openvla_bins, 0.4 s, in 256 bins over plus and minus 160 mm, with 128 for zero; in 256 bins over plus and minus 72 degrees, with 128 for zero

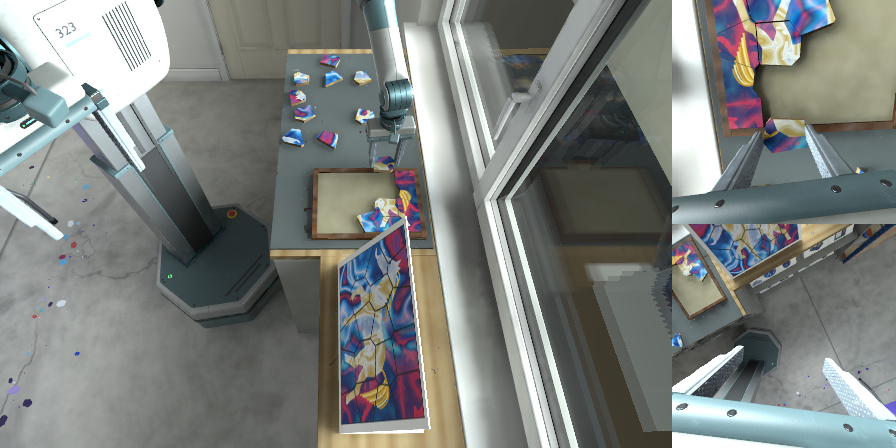R -334 -42 534, 0 50 87, -58 71 -40, 128. L 148 -192 1188, -1 50 87, -99 9 -6, 67. Base. Camera 1004, 0 -50 -87

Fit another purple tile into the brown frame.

128 129 128 128 128 128 255 135 169 115 128 128 128 115 128 128 128
